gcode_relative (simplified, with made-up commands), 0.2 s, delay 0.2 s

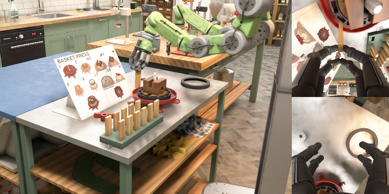R 479 -342 193, 5 -19 -98, -98 -21 -1, 89, tips 19 -52 147, 18 53 147, -18 53 147, -18 -52 147. L 604 66 189, 26 38 -89, -83 56 0, 6, tips 18 11 146, 18 -11 147, -18 -5 145, -18 5 145. Base. Camera 87 1549 630, 28 -89 -36, -95 -30 2

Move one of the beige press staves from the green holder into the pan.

T1 G91 G1 X0.0 Y-0.4 Z-0.1
T2 G91 G1 X-12.0 Y-27.8 Z-7.5 A-0.1 B0.2 C-3.1 S0.0
